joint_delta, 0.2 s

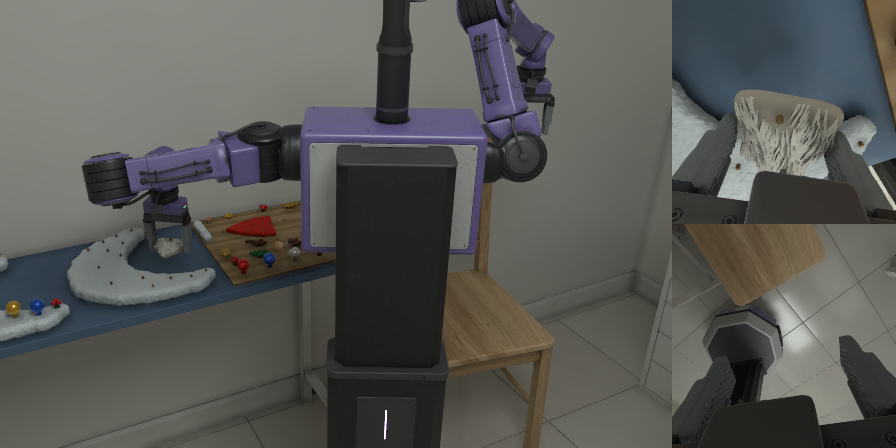R joints 160 -16 -29 108 47 -75 -15, 451 -349 343, 0 0 -100, 0 -100 0, 94. L joints 97 113 63 117 -76 -87 24, 302 514 84, 0 -1 -100, -14 -99 1, 78. Torso joints 763. Base. Camera -1256 80 927, 89 2 -45, 2 -100 1

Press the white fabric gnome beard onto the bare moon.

R500500500500500501500500 L480595525459506506612490
